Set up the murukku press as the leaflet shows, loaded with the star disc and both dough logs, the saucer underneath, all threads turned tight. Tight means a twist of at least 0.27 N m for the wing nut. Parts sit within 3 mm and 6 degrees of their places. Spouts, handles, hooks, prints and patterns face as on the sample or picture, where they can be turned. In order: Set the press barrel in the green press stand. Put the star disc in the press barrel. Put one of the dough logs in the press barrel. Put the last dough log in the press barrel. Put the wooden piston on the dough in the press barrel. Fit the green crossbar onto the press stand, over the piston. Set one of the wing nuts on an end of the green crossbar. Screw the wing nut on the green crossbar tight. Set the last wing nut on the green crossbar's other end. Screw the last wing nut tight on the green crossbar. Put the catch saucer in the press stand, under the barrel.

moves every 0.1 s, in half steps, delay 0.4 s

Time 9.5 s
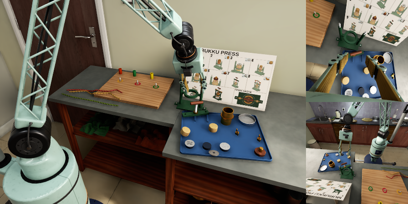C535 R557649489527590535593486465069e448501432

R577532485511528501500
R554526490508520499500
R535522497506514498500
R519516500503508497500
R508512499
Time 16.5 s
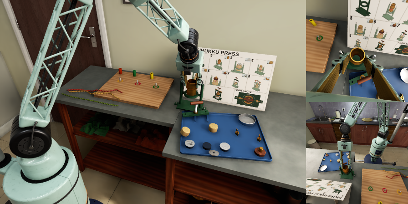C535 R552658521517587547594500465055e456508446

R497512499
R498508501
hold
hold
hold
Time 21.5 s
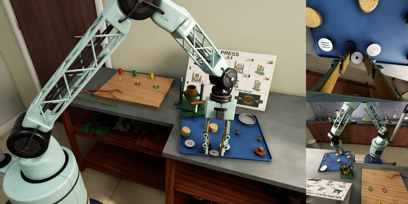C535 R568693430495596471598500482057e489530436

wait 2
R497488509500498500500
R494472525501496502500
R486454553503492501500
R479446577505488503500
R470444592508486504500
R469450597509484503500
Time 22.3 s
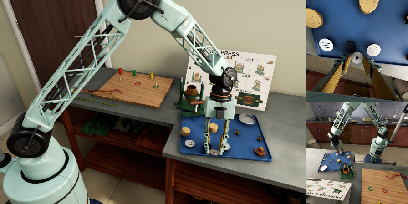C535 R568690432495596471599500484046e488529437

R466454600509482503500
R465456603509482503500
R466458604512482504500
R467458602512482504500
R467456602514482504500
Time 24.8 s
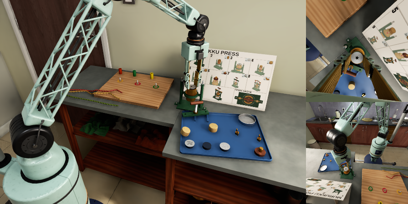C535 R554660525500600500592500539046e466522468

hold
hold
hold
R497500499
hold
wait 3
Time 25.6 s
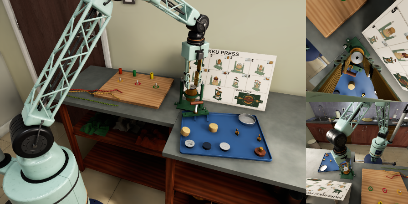C535 R554660525500600500592500539046e466522468

R501500502
hold
hold
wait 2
R500500500500500500535
hold
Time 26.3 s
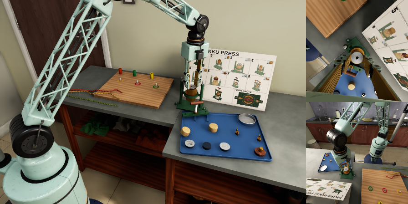C535 R554661526500600500592500539046e466522468

hold
hold
hold
hold
hold
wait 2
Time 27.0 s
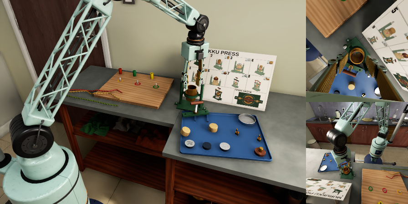C535 R554661526500600500592500539082e466522468

hold
R489496491
R478492480503502501500
R468488454509508501500
R468492431514518504476
R486500410521530506500
R514510404528538508500
R536522406530542507500
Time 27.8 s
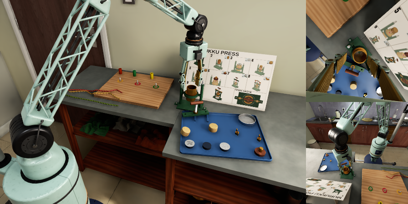C535 R550659521500600502593499537082e463518464

R548526410528544503500
R554530414526546502500
R556530416523546501500
R557534418520546497500
R557536420519546494500
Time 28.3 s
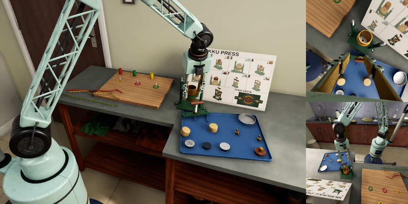C535 R554663498501597526600498504058e463511443

R554540423516546492500
R548542429513542494500
R537542447509532495500
R524538465505522496500
R513532483501514497500
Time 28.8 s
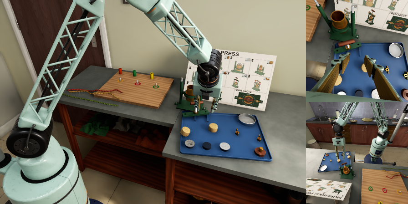C535 R568672476517589542593500462058e471514427

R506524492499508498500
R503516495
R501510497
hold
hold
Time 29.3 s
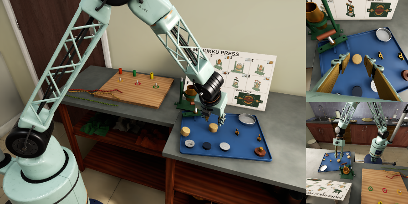C535 R574681467527586543584501445058e477517422

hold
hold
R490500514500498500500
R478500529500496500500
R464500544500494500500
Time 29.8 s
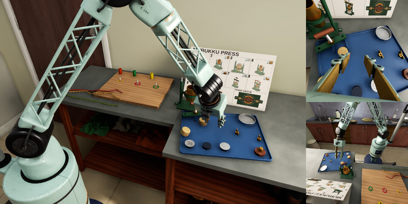C535 R574682467527586542584500445058e477518423

R457500548500492500500
R463500542500492500500
R476500529500494500500
R487500517
R491500510
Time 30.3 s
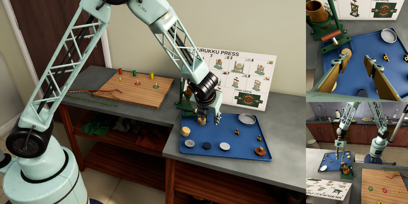C535 R568682475526586543586500449058e474516427

R495500504501498502500
hold
hold
hold
R494510508500498500500
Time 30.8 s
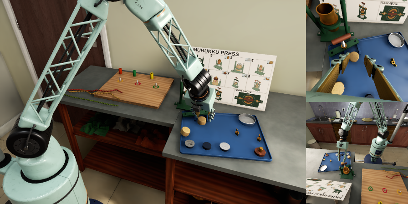C535 R564682479525587543587500451058e473515429

R488520515
R490530514500498500500
R494532506
R499530503
R500524500
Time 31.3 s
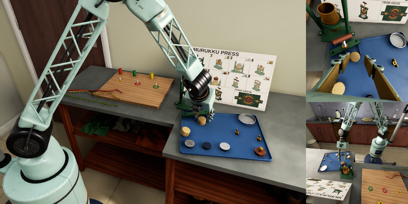C535 R563684481524587544588500452058e474516430

R499514498
R499508498
hold
hold
R500500500500500500484
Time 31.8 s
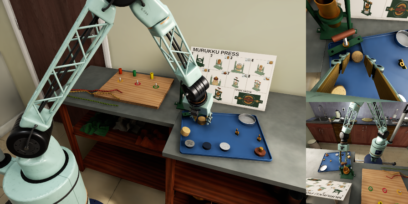C535 R562691482524587544588500453058e478520432

hold
hold
hold
hold
hold
hold
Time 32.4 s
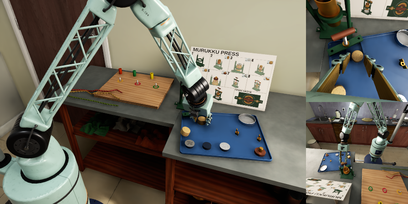C535 R562691482524587544588500453044e478520432

hold
R500484500
R500462500
R497430503502498499500
R494406508
R486394520501496502500
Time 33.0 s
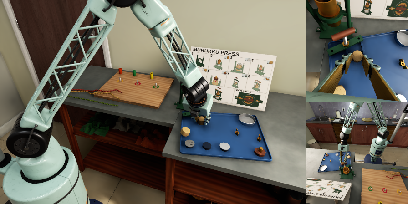C535 R562691482524587544588500453042e478519431

R477396533
R466410549498494501500
R454422564498492501500
R448442579500490500500
R447460587501490502500
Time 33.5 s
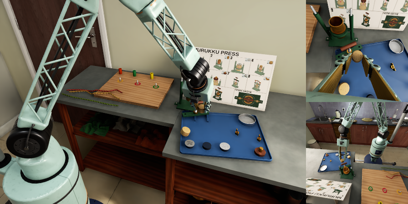C535 R559667485523586545589500454042e461508430

R457478599503488501500
R475492601503488501500
R503508585503490501500
R525518563
R529520537
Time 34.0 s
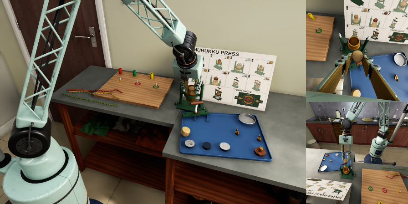C535 R547653506520587545592499461042e448502437

R523516520
R517508507
R512506504
hold
hold
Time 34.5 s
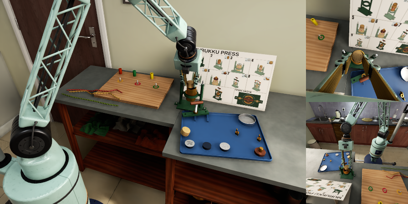C535 R551656521517587546594500465042e454507445

hold
R499504498
R500508500
R502510499
R500510500
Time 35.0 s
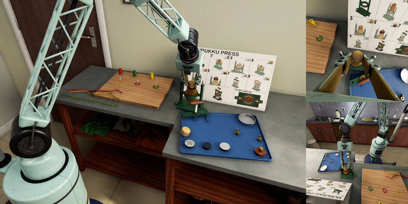C535 R553657522517587547594500465042e456508446

hold
R500502500500500500511
hold
hold
hold
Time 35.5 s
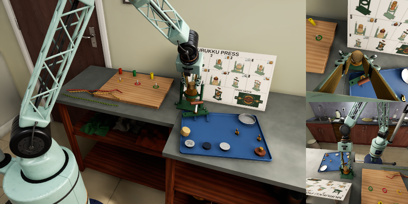C535 R553659521517587547594500465042e457508446

hold
R500488500
R500476500
R500472500
R500478500
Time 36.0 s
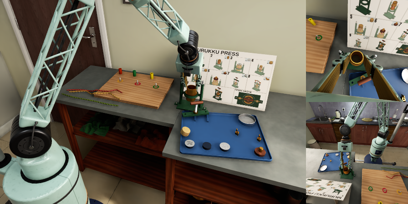C535 R553659521517587547594500465053e457508446

R500484500
R500488500
hold
hold
hold
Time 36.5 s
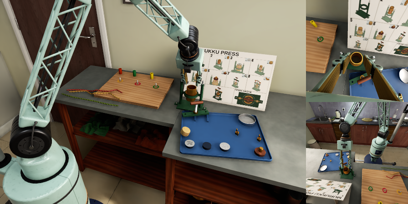C535 R553654521517587547594500465053e454507445

R496502487500502500500
R492506469501506502500
R485514442500512506500
R480526420501520508504
R477534406499526511500
R476538403498530513500
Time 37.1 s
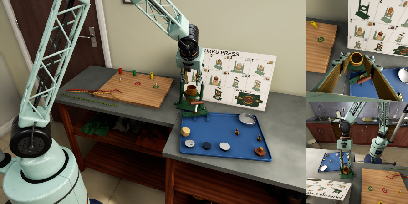C535 R552653520517587546593500464053e453505443

R478542402496532514500
R475542401498534513500
R476542403498534513500
R476546403496534514500
R476546405494534515500
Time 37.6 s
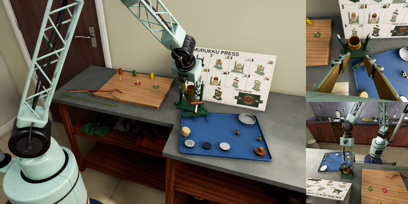C535 R546661498520588544583509445057e451503434

R478548408494532513500
R481544424495528510500
R485538442496520508500
R489528461496514506500
R494522477496508506500
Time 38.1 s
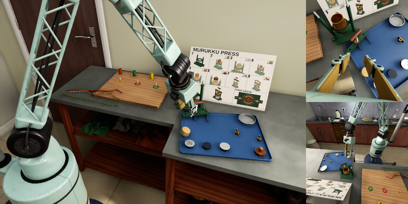C535 R540672472523590538561517423057e451502425

R496516489497504503500
R500512494
R499506498498502501500
hold
hold
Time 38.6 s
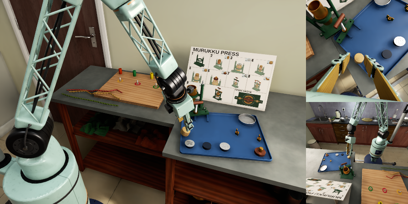C535 R537680461523591534548520415057e455503423

hold
R503510501497498505500
R505522503494498508500
R505532503494498508500
R499532503496498506500
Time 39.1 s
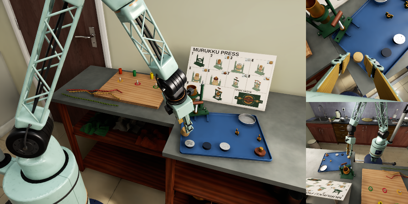C535 R537681460523592533547519414057e455504423

R497528499
R498520501
R497510499
R498506501
R500504500
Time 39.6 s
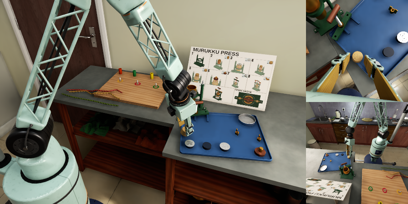C535 R537687461517594530548519414057e462508425

hold
hold
R500500500500500500485
hold
hold
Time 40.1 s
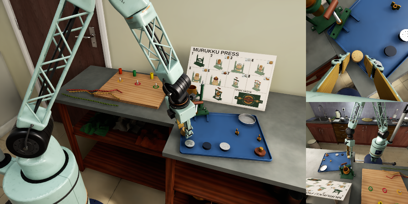C535 R537690460517594530547519414057e463509425

hold
hold
hold
hold
hold
R501486504500498500500
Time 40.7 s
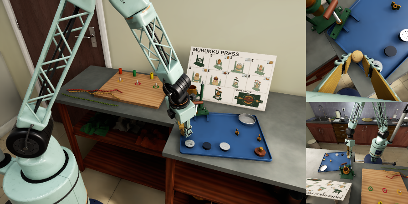C535 R537690460517594530547519414042e463509425

R503470514501494497500
R503452535501486496500
R505442558501478491500
R502436575502472489500
R503436583502470489500
R502440588504468488500
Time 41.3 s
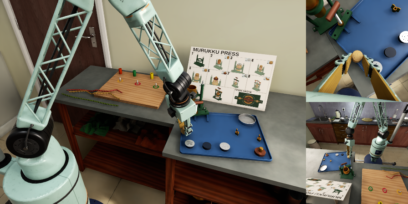C535 R537685462517594531550518416042e459506426

R501442590506466485500
R501444590506466485500
R504444594506468485500
R510450594508468487500
R517454594508470487500
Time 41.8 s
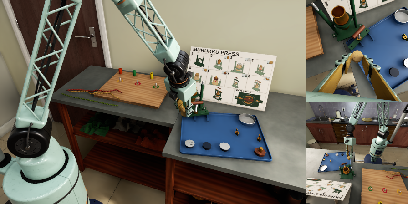C535 R538670483518592535572512432042e449502432

R531468593506472487500
R541482590507476489500
R544498569506484494500
R541506545507492496500
R532510527507496496500
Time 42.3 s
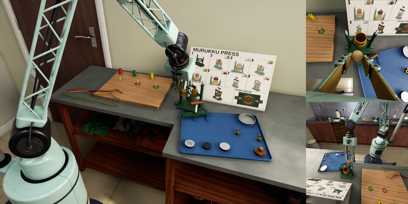C535 R541656507518589542589503455042e447502440

R523510513
R515506508
R509504503
hold
hold
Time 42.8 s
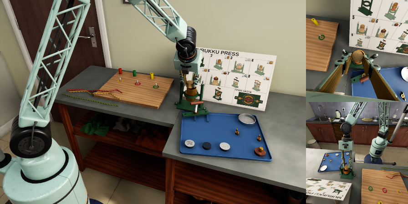C535 R551656521517587546594500466042e455507445

hold
R500504500
R500508500
R500512500
R500510500
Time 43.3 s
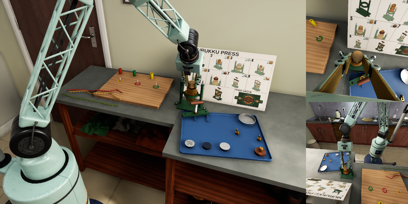C535 R553657522517586547594500465042e456508445

hold
R500502500498500501510
hold
hold
hold
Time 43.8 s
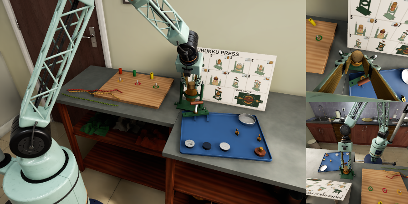C535 R553659522518586547594500465042e457508446

hold
hold
R501486491
R504470480500502500500
R518460452500510500500
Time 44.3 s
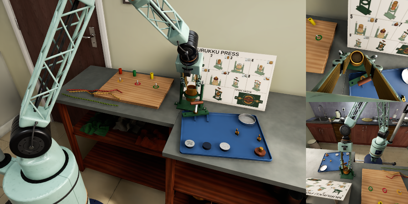C535 R553659522517587547594500465052e457508446

R535466429499518503477
R553486413497524503500
R565506411497528503500
R569522409495528504500
R569528409494530502500
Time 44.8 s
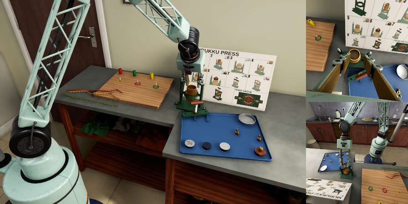C535 R556652512520587545591500459052e453505441

R570532413496530499500
R570532413496528499500
R570532413496528499500
R568532414496530499500
R570530413497530497500
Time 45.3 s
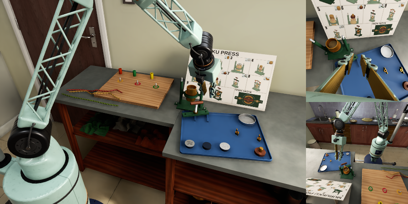C535 R573657489527588538578502438029e461508433

R570532413497528497500
R570532413497528497500
R570532413499528496500
R570532413498526494500
R570532413498526494500
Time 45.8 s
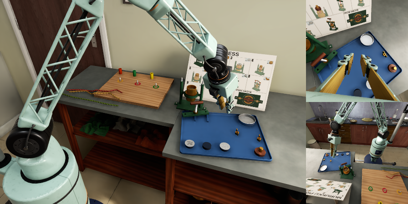C535 R591665466535589529561502421029e472514426

R568534414498526494500
R567536416498526494500
R560534427498522494500
R548532442500518494500
R533528459500512494500
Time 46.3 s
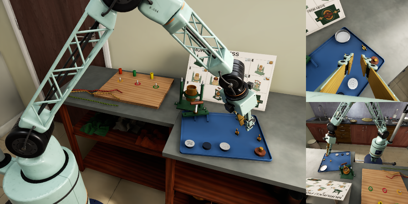C535 R609673443542588521542502409029e483522419

R519522475498508494500
R509514489
R504510494497504497500
hold
hold
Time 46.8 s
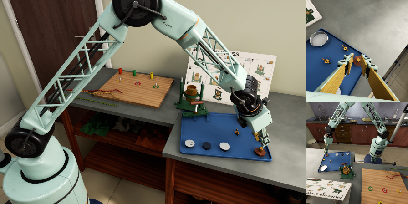C535 R620680429547587516529502404029e491529414

hold
hold
R500514500
R500528500
R500532500501500502500
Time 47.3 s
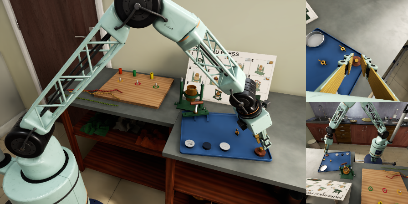C535 R620681428548586514528500404029e492530414

R498526501
R498516501
R500510500499500498500
hold
R500502500
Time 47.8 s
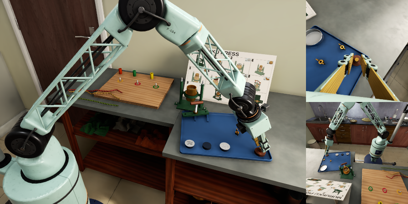C535 R620687428548587514528500404029e494532414

R500500500
R500500500500500500481
hold
hold
hold
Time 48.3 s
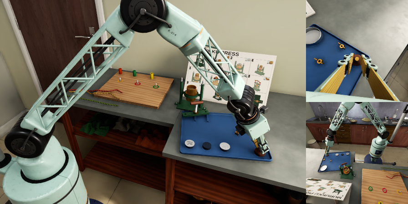C535 R620689428548586514528500404029e495533414

hold
hold
hold
R500500500500500500504
hold
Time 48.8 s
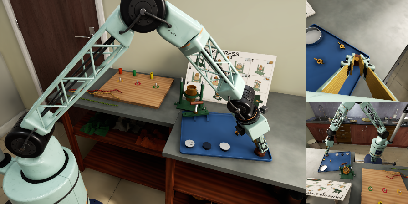C535 R620688428548586514528500404017e495533414

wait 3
R486494496
R469484496501498502500
R442470505501496502500
R422462520501492504500
R415458543501488504500
R420458563501486504500
R432464580502484506500
R438466586502482506500
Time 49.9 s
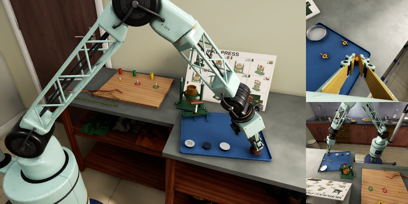C535 R610683429548586516530500405017e487525414

R445468592502480506500
R448466596501480504500
R450466597501480502500
R450468597501480502500
R450466595503480501500
